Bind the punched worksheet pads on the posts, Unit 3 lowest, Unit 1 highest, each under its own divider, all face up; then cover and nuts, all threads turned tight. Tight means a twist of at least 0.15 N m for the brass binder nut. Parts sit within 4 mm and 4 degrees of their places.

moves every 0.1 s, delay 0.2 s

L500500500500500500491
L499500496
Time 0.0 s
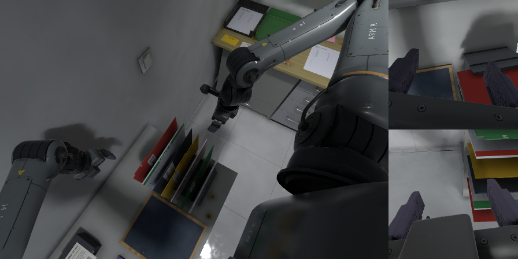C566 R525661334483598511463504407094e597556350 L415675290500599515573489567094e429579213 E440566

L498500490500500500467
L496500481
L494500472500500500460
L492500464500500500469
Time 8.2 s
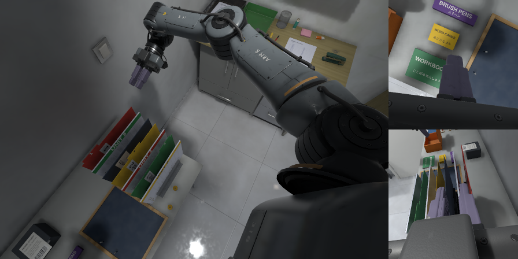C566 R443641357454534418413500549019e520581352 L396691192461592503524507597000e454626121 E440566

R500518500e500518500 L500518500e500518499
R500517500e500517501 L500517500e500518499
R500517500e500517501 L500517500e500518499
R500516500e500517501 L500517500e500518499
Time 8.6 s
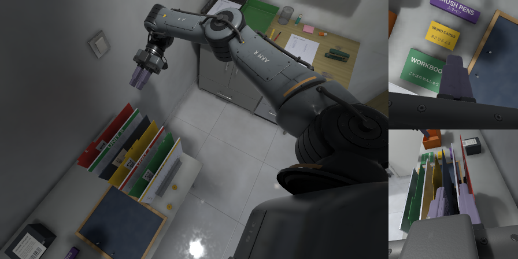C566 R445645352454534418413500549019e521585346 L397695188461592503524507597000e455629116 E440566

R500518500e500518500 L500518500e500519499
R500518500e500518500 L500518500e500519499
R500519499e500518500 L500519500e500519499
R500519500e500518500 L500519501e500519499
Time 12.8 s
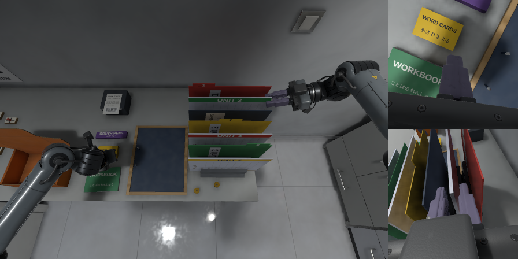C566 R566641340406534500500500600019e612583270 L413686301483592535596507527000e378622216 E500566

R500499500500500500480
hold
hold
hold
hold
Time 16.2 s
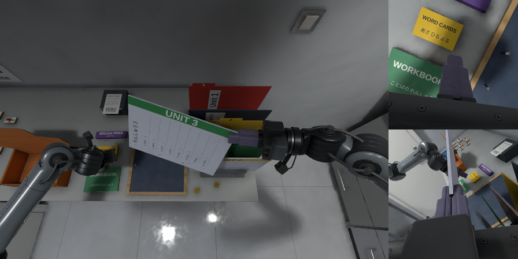C566 R523613291403519516523543587004e640596222 L412686301483592535596507527000e378622216 E500566

R488541472486506505500
R487541472486506505500
R487542473485506506500
R487543476485507506500
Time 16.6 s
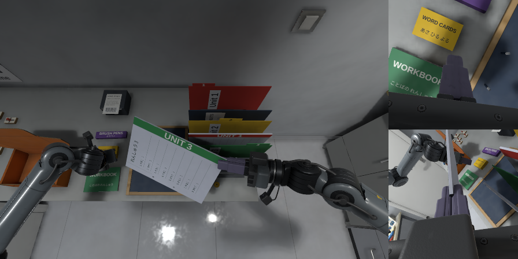C566 R518631278404518522529562573004e640600213 L412686301483592535596507527000e378622216 E500566

R486542478486509506500
R485541480487510507500
R484538483488510508500
R483536486488511508500
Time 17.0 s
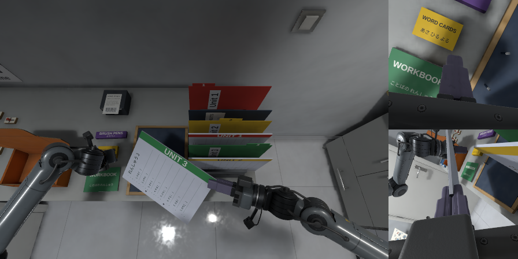C566 R513648269406517529531577556004e635611205 L412686301483592535596507527000e378623216 E500566

R482532490490512508500
R482529492491512508500
R482526496492513508500
R482523499493514509500
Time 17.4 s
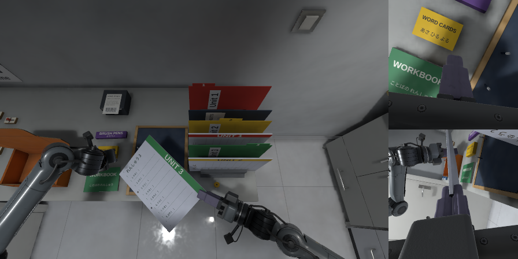C566 R504666262412513545530589533004e625623193 L412686301483592535596507527000e378622216 E500566

R482520502494515509500
R482518504494515508500e462519482
R482516506495515508500e460517484
R482515508496515508500
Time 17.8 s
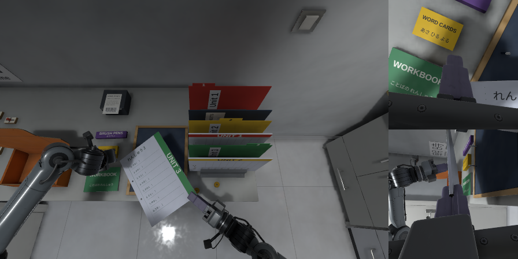C566 R496677262423509563525595516004e609634182 L412686301483592535596507527000e378622216 E500566

R482513509497515508500
R483512509497515507500
R483512511498516507500
R483512512498516507500
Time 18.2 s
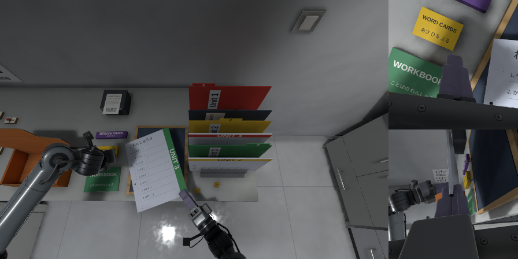C566 R489683265438507578518598505004e589641174 L412686301483592535596507527000e378623216 E500566

R484511512498514507500
R488510511499512505500
R493510508500508503500
R495509504501504503500
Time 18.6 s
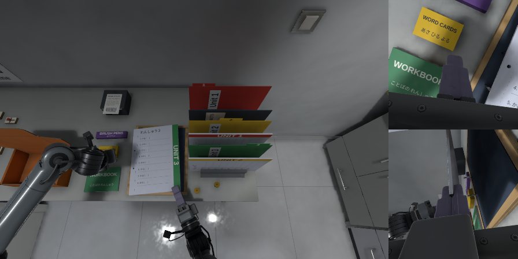C566 R482689270458506591509600498004e566644170 L412686301483592535596507527000e378622216 E500566

R498505502
hold
R500499500501500500500
hold
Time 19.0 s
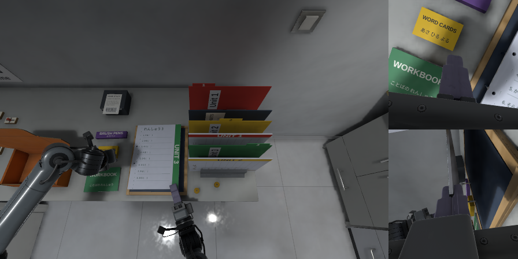C566 R480693273466506594506600496004e556644171 L412686301483592535596507527000e378623216 E500566

R500499500502500501500
hold
hold
hold
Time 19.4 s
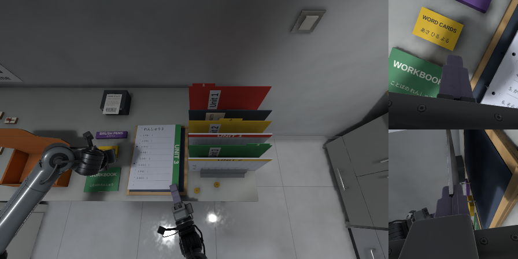C566 R480693273466505594506600497004e556644171 L412686301483592535596507527000e378622216 E500566

hold
hold
R500498501
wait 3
R499501499
R499504499
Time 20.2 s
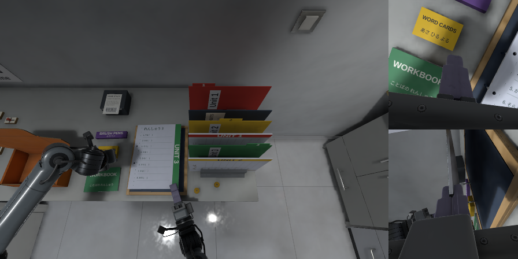C566 R480693273466505594506600497004e556644171 L412686301483592535596507527000e378622216 E500566

R499504500
R500504500
R500505500
R500506500
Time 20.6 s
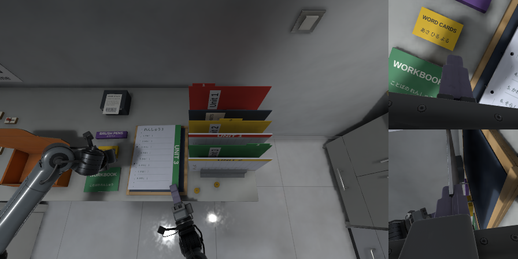C566 R479694273466505594506600497004e555644172 L412686301483592535596507527000e378622216 E500566

R500507500
R499506501
R500510501
R500512501
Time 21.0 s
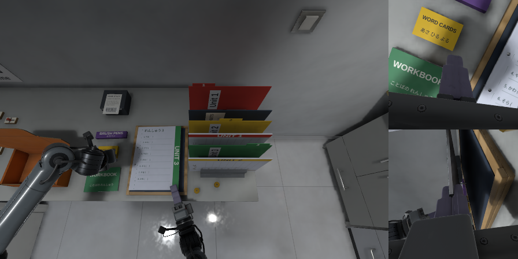C566 R479698272466505594506600497004e554645173 L412686301483592535596507527000e378622216 E500566

R500510500503500498500
R499506500504499496500
R499502500503499497500
R500500500
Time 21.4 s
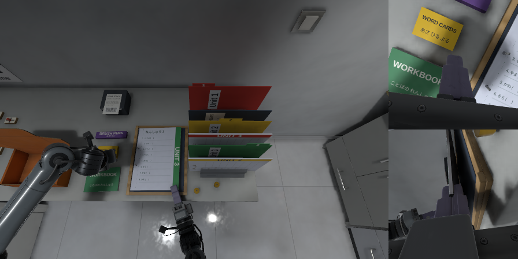C566 R479702273466504594509600499004e552645175 L412686301483592535596507527000e378622216 E500566

R500500500501500500500
hold
hold
R500500500500500500510
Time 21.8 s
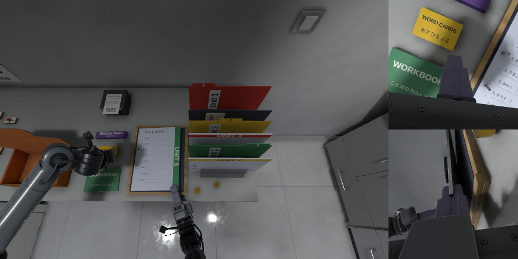C566 R479703273466503594511599501004e551646177 L412686301483592535596507527000e378622216 E500566

R500500500500500500506
hold
R500500500500500500500
hold
hold
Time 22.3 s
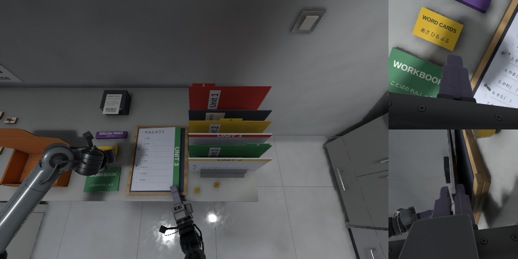C566 R479703273466503594511599500010e551646176 L412686301483592535596507527000e378622216 E500566

R501499500
R506499497
R512500494
R516500492
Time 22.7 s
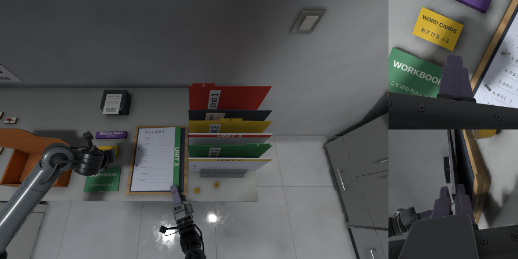C566 R480703273466503594511599500010e552646176 L412686301483592535596507527000e378622216 E500566

R518499492
R519496492501499499500
R521492494503497497503
R527486496505494494500e541498498
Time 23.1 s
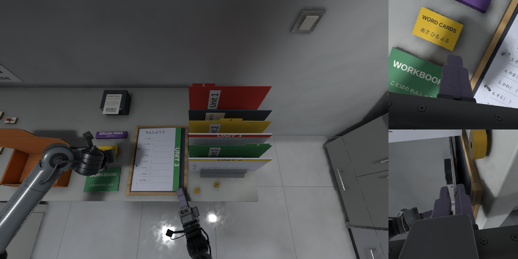C566 R487702269465504594511599500010e557645173 L412686301483592535596507527000e378622216 E500566

R532481498508491492505e553497503
R534479500510490490500e556494507
R533480501510489490508
R533480501510488490500
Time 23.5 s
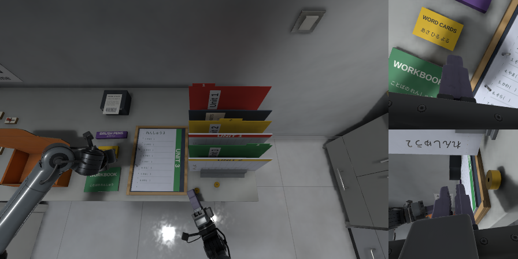C566 R499696268456499590520597511015e575644171 L413686301484592535596507527000e378622216 E500566

R534481501510488489500
R535482502510489489500
R536482502511489490500
R537483501511488490500
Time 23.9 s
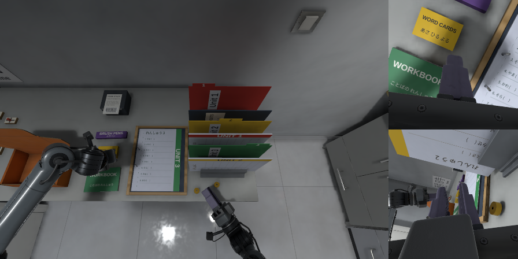C566 R514687268440495580533590530018e599638177 L413686301484592535596507527000e378622216 E500566

R540485501510488490500
R542485501510489490500
R543486501510489490500
R544487502510488490500
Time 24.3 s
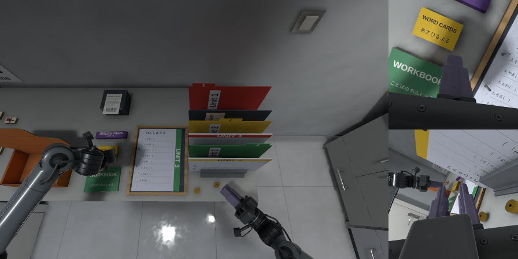C566 R532680269426494567539578550018e620626184 L413686301484592535596507527000e378622216 E500566

R545488504510488490500
R543488506510488490500
R541488507510488490500
R538488509511489490500
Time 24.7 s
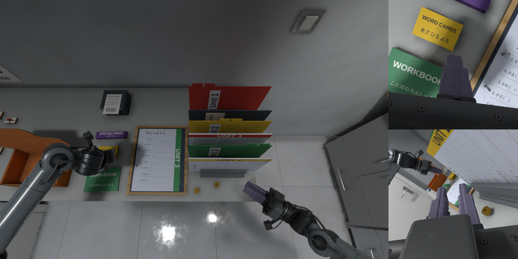C566 R551674270414498552539562568018e635610193 L413686301484592535596507527000e378622216 E500566

R534488512511489490500
R528487515510488491500
R524486518510488491500
R520486520510488490500
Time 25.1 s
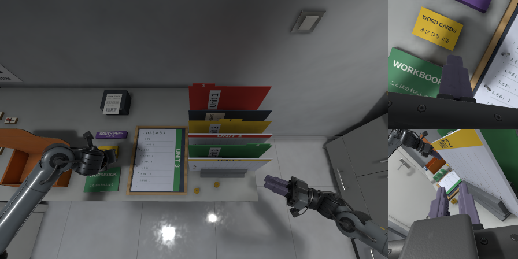C566 R567668274407505536534544583018e642597201 L412686301483592535596507527000e378622216 E500566

R517486522510488489500
R513485523510488490500
R510485525510488490500
R506485526510488490500
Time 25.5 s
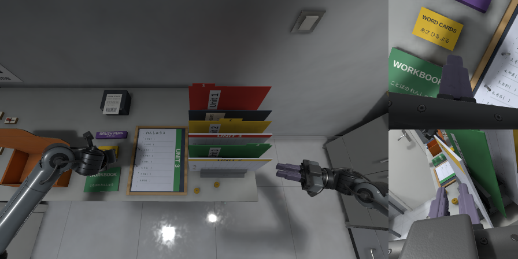C566 R576662284403515520523526594018e644590210 L412686301483592535596507527000e378622216 E500566

R503485527509488490500
R499487525509489491500
R495490522508490492500
R491495515505493494500
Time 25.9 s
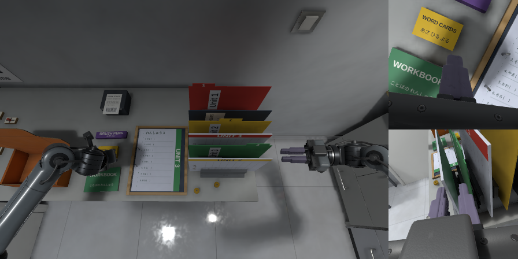C566 R579656295404528506508509599018e643589222 L412686301483592535596507527000e378623216 E500566

R490498509503496497500
R494500503
hold
R500500500
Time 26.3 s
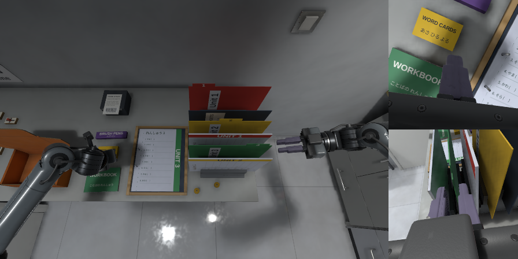C566 R575654301406534499499501600018e640589232 L412686301483592535596507527000e378623216 E500566

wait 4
R500501500
hold
hold
hold
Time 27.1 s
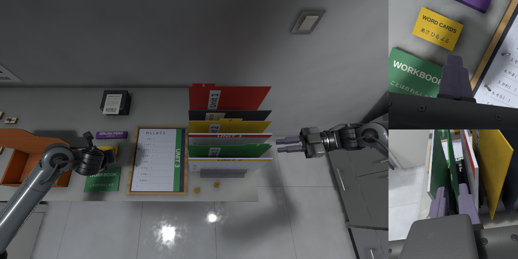C566 R575654301406534499500501600018e640589232 L412686301483592535596507527000e378622216 E500566

R495502499
R489504498501500500500
R484505499
R482506500
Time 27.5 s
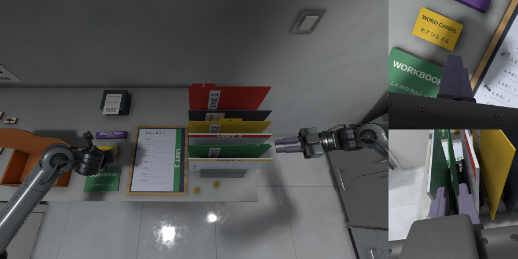C566 R573655301406534499499501600018e639589232 L413686301483592535596507527000e378623216 E500566

R484506500
R489505500
R494502500
hold
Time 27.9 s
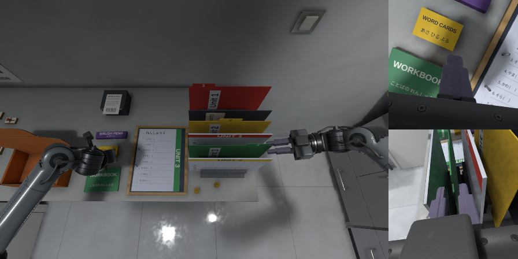C566 R566657300406534499499500600018e639592232 L412686301483592535596507527000e378623216 E500566

hold
R501500500500500500482
hold
hold
hold
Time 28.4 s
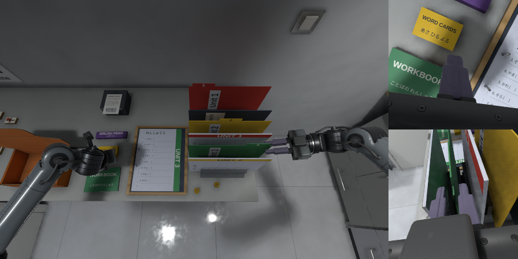C566 R565657300406534499500500600018e638593232 L412686301483592535596507527000e378622216 E500566

hold
hold
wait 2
R500494500
R500488500
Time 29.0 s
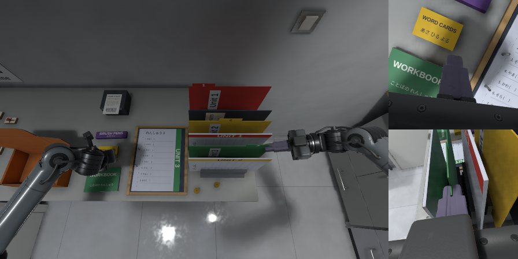C566 R565657301406534500500500600001e638593232 L412686301483592535596507527000e378622216 E500566

R500480500
R500471500
R500462500
R498456500500500501500
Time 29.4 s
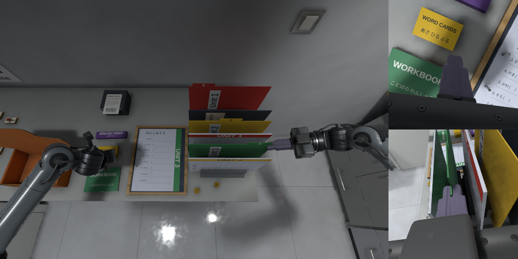C566 R565651300406535500500500600001e640591230 L412686301483592535596507527000e378622216 E500566

R488453500500501506500
R476455500500501512500
R467460499499502515500e502501491
R464465499499503516500e501504493
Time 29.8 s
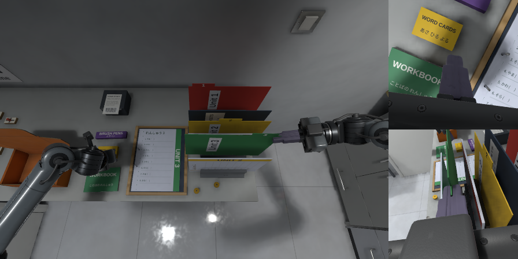C566 R562631301404529501501500600001e643584225 L413686301484592535596507527000e378622216 E500566

R462469499499504517500
R459472498498505517500
R456477497498506517500
R455481497497508517500
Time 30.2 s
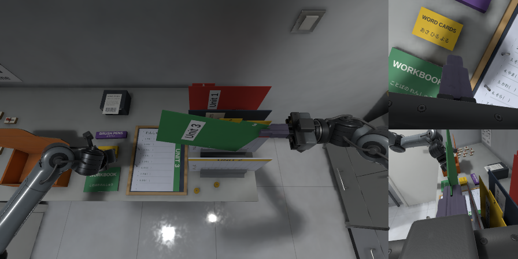C566 R545616300400506505505503600001e643586223 L413686301484592535596507527000e378622216 E500566

R455488497495510516500
R456496496494510514500
R457505495493511512500
R459512494492512510500
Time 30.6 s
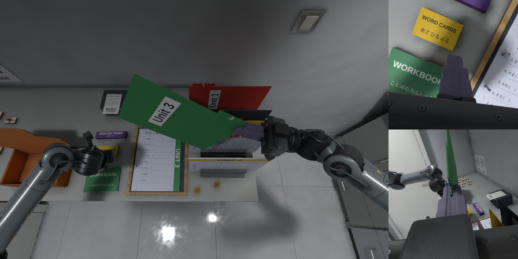C566 R526609298403483518516511598001e639599222 L413686301483592535596507527000e378623216 E500566

R462517493491513509500
R465522492490513508500
R468526492489512508500e470537487
R470528491488511507500
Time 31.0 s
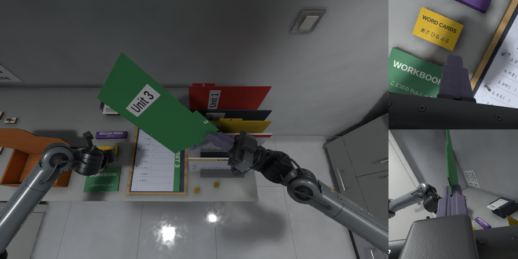C566 R508614296412473539532527591001e629616220 L412686301483592535596507527000e378623216 E500566

R474530491488510507500
R477531491488510507500
R479532490487510507500
R481532490487509508500
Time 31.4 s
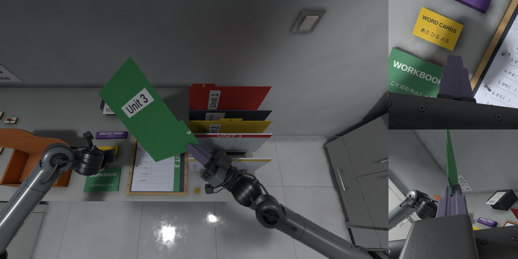C566 R497625292422472556541545579001e615632213 L412686301483592535596507527000e378623216 E500566

R484533490487508508500
R486533490487508509500
R488533490487508509500
R489532490487507510500
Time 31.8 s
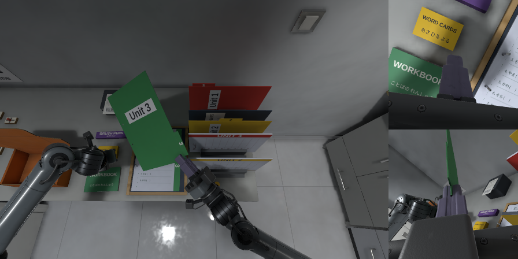C566 R489640288434477572546564562001e600642201 L412686301483592535596507527000e379623216 E500566

R491532490487506511500
R492532490487506511500e474504480
R493532489487506511500e474503482
R494533489488506511500
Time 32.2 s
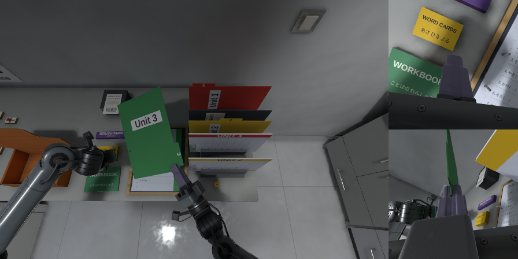C566 R484655284446484583540581542001e586646189 L412686301483592535596507527000e378623216 E500566

R495533489488506511500
R495533489488505511500
R497534490488505512500
R498535490488506512500
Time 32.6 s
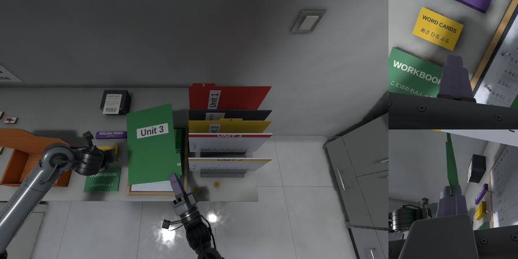C566 R481671278457494590527595518001e574647181 L412686301483592535596507527000e378623216 E500566

R498534490490505511500
R497531491492504509500
R499524495494502506500
R500516497497501503500
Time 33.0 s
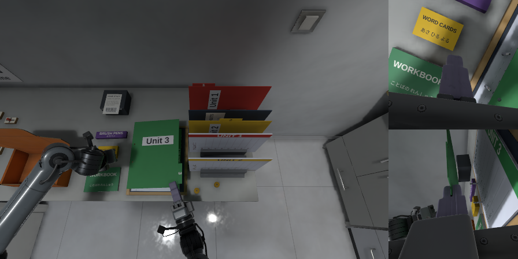C566 R480687273465503594511599500001e563646174 L412686301483592535596507527000e378623216 E500566

R501508499
R500503500500500501500
hold
hold
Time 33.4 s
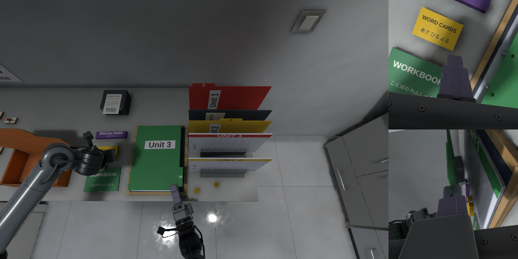C566 R480693272466506594506600496001e558645173 L412686301483592535596507527000e378623216 E500566

R500499500
hold
R500501500
R499504501
R499505501
R500505500
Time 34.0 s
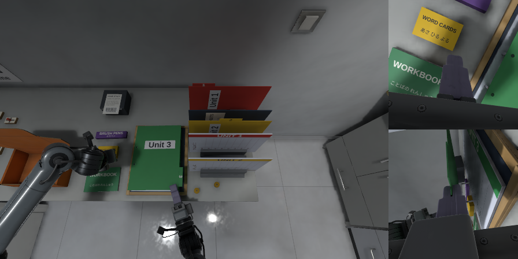C566 R480693272466506594506600496001e558645174 L412686301483592535596507527000e378622216 E500566

R500505500
R500506500
R499507500
R499508500
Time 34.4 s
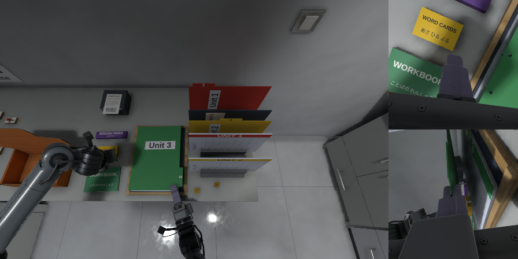C566 R479695272466506594506600496001e557646175 L413686301483592535596507527000e378623216 E500566

R500508500500500499500
R500510500
R500512500501500499500
R500510500502500498500
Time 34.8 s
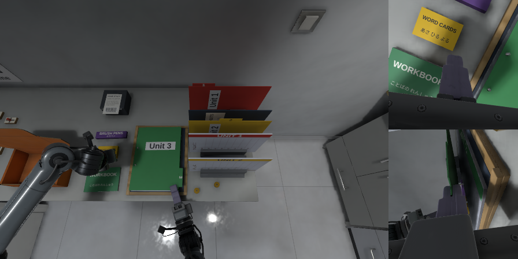C566 R479699272466506594506600496001e555646176 L412686301483592535596507527000e378622216 E500566

R500507500503500498500
hold
hold
R500500500499500500500
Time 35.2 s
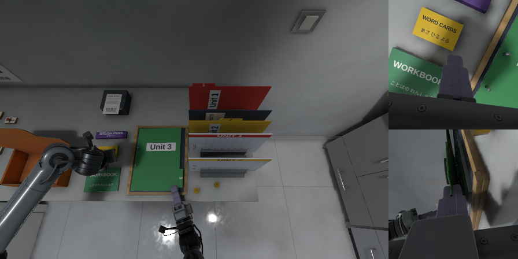C566 R479703272467503594508600499001e552646178 L412686301483592535596507527000e378623216 E500566

hold
hold
R500500500500500500510
R500500500500500500507
hold
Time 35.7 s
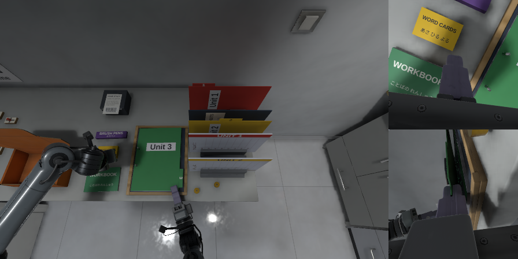C566 R479703272467503594508600499001e552646178 L412686301483592535596507527000e378623216 E500566

hold
hold
hold
R503500499
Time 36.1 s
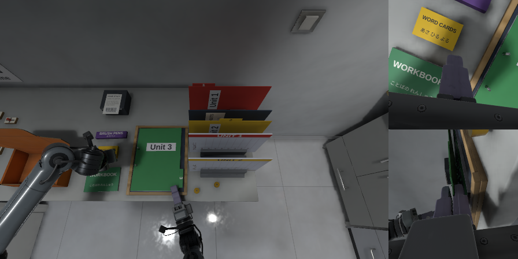C566 R479703273467503594508600499006e552646178 L412686301483592535596507527000e378623216 E500566

R509500496
R515500493e515500495
R518500491
R519498491501499499500
